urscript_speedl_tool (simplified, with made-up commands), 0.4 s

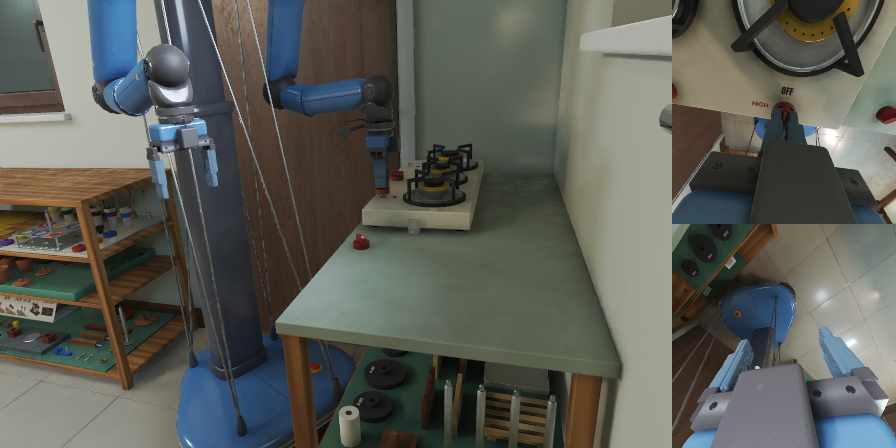R -305 209 903, 0 100 0, -73 0 -68, 94. L 97 294 1164, 0 100 -1, -32 0 -95, 10. Base. Camera 384, -2 32 95, 100 7 0

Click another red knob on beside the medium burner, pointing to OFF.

right: speedl(in_tool([0.000, 0.000, 0.000, 0.00, 0.00, 0.00]), a=5)
right: rq_move(0)
left: speedl(in_tool([-0.001, 0.001, 0.009, 0.01, -0.01, 0.02]), a=5)
left: rq_move(255)
set_base([0.000, 0.000, 0.000])
